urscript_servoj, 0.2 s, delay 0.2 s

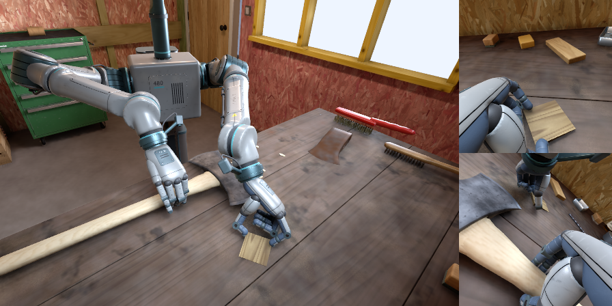R joints 123 38 61 96 -74 -60 61, 614 -80 984, -1 0 -100, 96 28 0, 35, tips 11 18 122, 22 69 123, 5 67 123, -12 67 119, -28 100 99. L joints 114 -5 26 40 -41 -50 108, 800 54 976, 32 -38 -87, -69 -72 6, 25, tips 16 -16 107, 16 -79 107, 7 -33 80, -9 -30 73, -17 -31 64. Torso joints 745. Camera 1084 -144 1437, -76 33 -57, 37 93 4
servoj([2.1494, 0.6550, 1.0625, 1.6821, -1.2879, -1.0501, 1.0599]) # right
rq_move(159) # right
set_thumb([0.011, 0.018, 0.122]) # right
set_index([0.022, 0.069, 0.123]) # right
set_middle([0.005, 0.067, 0.123]) # right
set_ring([-0.012, 0.067, 0.119]) # right
set_little([-0.028, 0.100, 0.099]) # right
servoj([1.9962, -0.0925, 0.4508, 0.7032, -0.7103, -0.8784, 1.8871]) # left
rq_move(186) # left
set_thumb([0.016, -0.016, 0.107]) # left
set_index([0.016, -0.079, 0.107]) # left
set_middle([0.007, -0.033, 0.080]) # left
set_ring([-0.009, -0.030, 0.073]) # left
set_little([-0.017, -0.031, 0.064]) # left
set_torso([0.745])

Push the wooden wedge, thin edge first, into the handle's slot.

servoj([2.1483, 0.6619, 1.0655, 1.6832, -1.2881, -1.0471, 1.0437]) # right
rq_move(199) # right
set_thumb([0.010, 0.059, 0.105]) # right
set_index([0.020, 0.044, 0.115]) # right
set_middle([0.004, 0.055, 0.118]) # right
set_ring([-0.011, 0.061, 0.118]) # right
servoj([2.0078, -0.0911, 0.4672, 0.6779, -0.6850, -0.9149, 1.8669]) # left
rq_move(230) # left
set_thumb([0.016, -0.020, 0.106]) # left
set_index([0.016, -0.075, 0.106]) # left
set_middle([0.007, -0.032, 0.074]) # left
set_ring([-0.009, -0.028, 0.067]) # left
set_little([-0.016, -0.030, 0.060]) # left
